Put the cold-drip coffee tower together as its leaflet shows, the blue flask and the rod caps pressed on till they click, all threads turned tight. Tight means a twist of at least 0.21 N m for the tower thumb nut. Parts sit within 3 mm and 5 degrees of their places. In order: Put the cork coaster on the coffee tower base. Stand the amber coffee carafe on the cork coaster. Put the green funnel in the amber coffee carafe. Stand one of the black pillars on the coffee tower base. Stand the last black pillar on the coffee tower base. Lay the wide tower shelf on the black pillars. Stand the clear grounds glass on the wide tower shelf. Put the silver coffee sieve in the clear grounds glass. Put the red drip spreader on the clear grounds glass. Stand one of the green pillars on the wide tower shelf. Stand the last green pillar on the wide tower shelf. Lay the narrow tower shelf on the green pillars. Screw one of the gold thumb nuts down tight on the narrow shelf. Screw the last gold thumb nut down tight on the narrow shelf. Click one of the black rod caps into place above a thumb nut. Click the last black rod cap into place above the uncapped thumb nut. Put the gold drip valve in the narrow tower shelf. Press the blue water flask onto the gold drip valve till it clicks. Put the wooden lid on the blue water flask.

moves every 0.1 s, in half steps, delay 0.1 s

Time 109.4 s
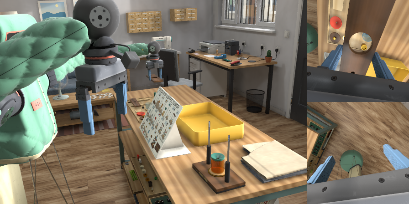C519 R473559393500600500455500411110e363560365 L502618726500600501596500529066e380578751

L528452403
L531466400
L531482398
L531490395
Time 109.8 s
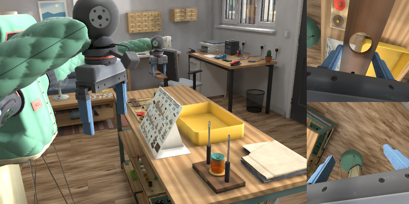C519 R473559393500600500455500411110e363560365 L508609705500600501596500529066e393575747

L531494395499498498500
L530496396e577486467
L531496395e578482462
L530496396
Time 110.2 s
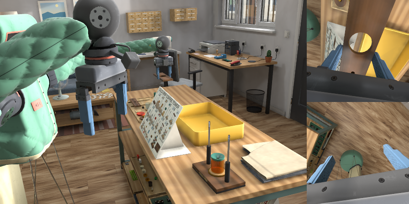C519 R473559393500600500455500411110e363560365 L516609681500600500595500530066e408572741

L530498396
L533496396
L533498393
L531498398500498500500
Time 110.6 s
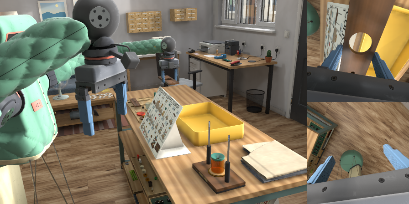C519 R473559392500600500455500411110e363560365 L523609658500600500595500530066e424570731

L530498396e582488439
L531496398
L530496399
L530498399
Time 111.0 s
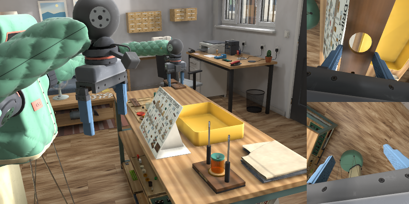C519 R473559392500600500455500411110e363560365 L531609635499600501595500531066e440568719

L533496396
L533496396e573494419
L530498396e572490412
L530498396e568494411
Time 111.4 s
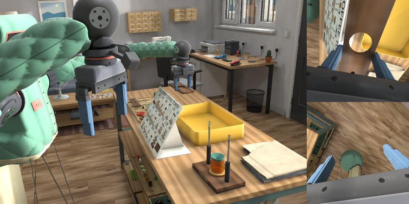C519 R473559392500600500455500411110e363560365 L538609612499600501595500531066e455566703

L531498398499498498500e564500409
L533494396e563496402
L531496398
L531496398
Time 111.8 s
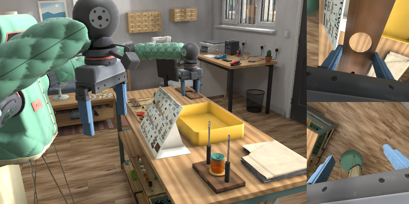C519 R473559392500600500455500411110e363560365 L546609589499600500595500531066e467565685

L530498396
L530498396
L530500399
L531502398
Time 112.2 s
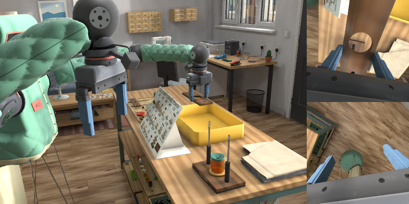C519 R473559392500600500455500411110e363560365 L553609566499600500595501531066e476564664

L531508398502498499500
L530514399
L530522399
L529526402499500498500
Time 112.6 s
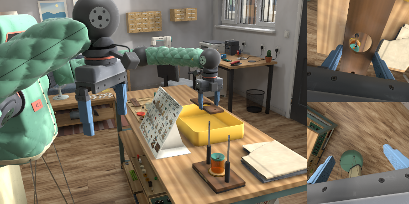C519 R473559392500600500455500411110e363560365 L560612543499600501595500532066e482566640

L526526413
L521524429
L515522450
L508520472
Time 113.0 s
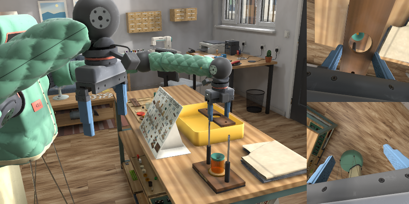C519 R473559392500600500455500411110e363560365 L566618525499600501595500532066e484569622

L504518486
L501514492
hold
hold
